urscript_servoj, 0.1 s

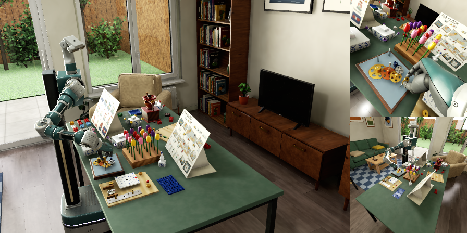R joints 123 136 -114 90 107 -87 -63, 168 -538 879, -10 24 -96, 90 44 2, 2, tips 15 35 125, 16 60 126, 7 44 67, -10 41 59, -22 40 54. Torso joints 702. Base. Camera 114 -2205 1787, 26 89 -38, 95 -30 -4
servoj([2.1476, 2.3652, -1.9926, 1.5630, 1.8733, -1.5269, -1.1000])
rq_move(250)
set_thumb([0.015, 0.035, 0.125])
set_index([0.016, 0.060, 0.126])
set_middle([0.007, 0.044, 0.067])
set_ring([-0.010, 0.041, 0.059])
set_little([-0.022, 0.040, 0.054])
set_torso([0.702])
set_base([0.000, 0.000, 0.0000])

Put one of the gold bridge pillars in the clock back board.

servoj([2.1500, 2.3706, -2.0030, 1.5598, 1.8701, -1.5207, -1.1096])
rq_move(255)
set_thumb([0.015, 0.041, 0.123])
set_index([0.017, 0.055, 0.124])
set_ring([-0.010, 0.041, 0.060])
set_little([-0.021, 0.040, 0.054])
set_base([0.000, 0.000, 0.0003])
